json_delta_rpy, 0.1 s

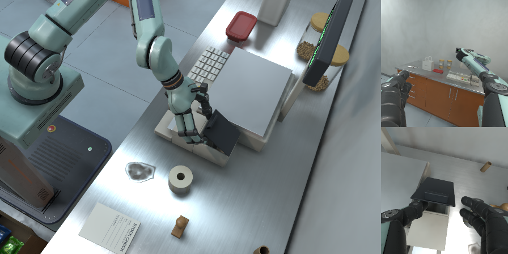R 141 -763 157, 0 -59 -80, -99 -11 8, 74, tips 0 -49 177, 15 47 178, -15 47 178. L 411 114 424, 31 -95 -9, -93 -32 18, 152, tips 0 92 177, 15 -91 178, -15 -91 178. Camera -334 -889 948, 49 17 -85, 45 -89 8

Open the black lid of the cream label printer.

{"right": {"position": {"x": 0.4, "y": -10.1, "z": 10.8}, "rotation": {"roll": -0.7, "pitch": 0.2, "yaw": 0.1}, "grip": 0.49}}
